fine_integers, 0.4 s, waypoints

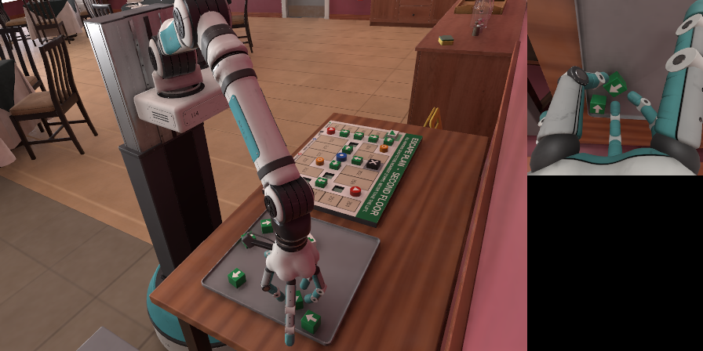R 646 -265 44, 0 0 -100, 67 74 0, 43, tips 0 -29 147, 111 -36 131, 17 24 146, -17 24 146, -112 -37 129. Base. Camera 956 -676 689, -55 63 -55, 78 61 -9
64628,-26508,4425,-11256,-29285,-1,4295,0,-2894,14679,11128,-3632,13062,1723,2404,14636,-1743,2429,14635,-11241,-3664,12920,0,0,0

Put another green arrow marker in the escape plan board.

64652,-26470,3043,-11123,-29330,2,2819,0,-2071,14678,11264,-3687,12922,1252,1759,14641,-1346,1800,14638,-11304,-3686,12975,-6,-5,0
